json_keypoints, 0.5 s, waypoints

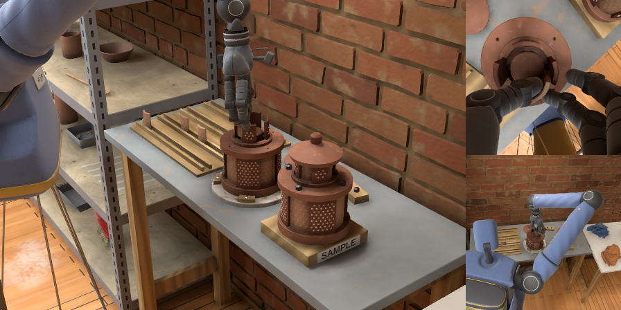R 626 -167 204, 4 -13 -99, -44 -89 10, 14, tips 0 -13 176, 15 38 178, -15 9 176. Base. Camera 332 -1576 826, 16 88 -45, 98 -20 -3
{"arm": {"points": [621.4, -151.3, 323.0, 633.5, -152.0, 202.4, 618.7, -182.1, 205.8], "thumb": [0.0, -12.6, 176.4], "index": [15.2, 38.3, 177.9], "middle": [-15.2, 8.8, 176.2]}, "base": [0.0, 0.0, 0.000]}

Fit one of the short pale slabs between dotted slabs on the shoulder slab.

{"arm": {"points": [621.0, -150.1, 314.5, 632.2, -152.2, 194.0, 617.2, -179.2, 197.1], "thumb": [0.0, -11.3, 175.8], "index": [15.2, 37.8, 177.8], "middle": [-15.2, 6.4, 175.1]}, "base": [-0.1, -0.1, 0.000]}
